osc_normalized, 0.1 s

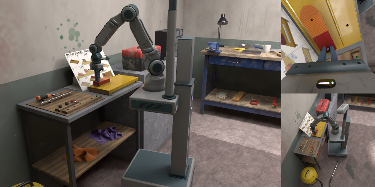R 466 65 940, -1 0 -100, -84 55 1, 14. Base. Camera -360 1606 1433, 29 -90 -33, -95 -31 0

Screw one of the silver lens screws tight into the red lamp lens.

[0.000, 0.000, 0.000, 0.006, -0.002, 0.330, 0.75, 0.000, 0.000, 0.000]
